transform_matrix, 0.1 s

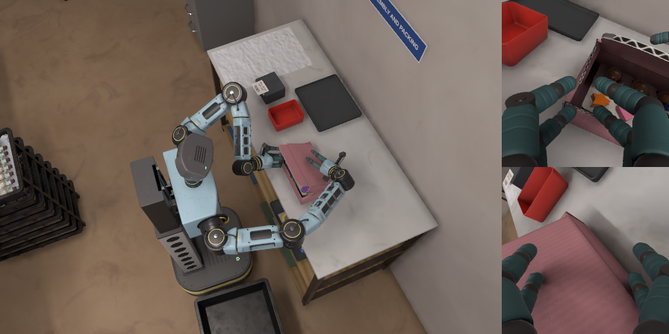R 604 0 898, -2 77 -64, 70 -45 -56, 99, tips 19 -58 131, 19 58 131, -19 58 131, -19 -58 132. L 445 92 902, 86 25 -45, 39 -89 23, 18, tips 18 17 131, 19 -17 131, -19 -18 131, -19 17 131. Base. Camera 90 -712 2519, 12 44 -89, 95 -32 -3
right matrix: 0.718 0.696 -0.024 0.604 0.461 -0.448 0.766 0.000 0.522 -0.561 -0.643 0.898; gripper: 0.099; thumb: 0.019 -0.058 0.131; index: 0.019 0.058 0.131; middle: -0.019 0.058 0.131; ring: -0.019 -0.058 0.132
left matrix: 0.345 0.387 0.855 0.445 0.370 -0.893 0.255 0.092 0.863 0.228 -0.451 0.902; gripper: 0.018; thumb: 0.018 0.017 0.131; index: 0.019 -0.017 0.131; middle: -0.019 -0.018 0.131; ring: -0.019 0.017 0.131
base: 0.000 0.000 0.000

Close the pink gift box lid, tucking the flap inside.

right matrix: 0.716 0.698 -0.023 0.604 0.463 -0.449 0.764 0.000 0.523 -0.558 -0.644 0.898; gripper: 0.100; thumb: 0.019 -0.058 0.132; ring: -0.019 -0.058 0.131
left matrix: 0.435 0.549 0.714 0.416 0.636 -0.748 0.188 0.066 0.637 0.372 -0.675 0.912; thumb: 0.018 0.018 0.131
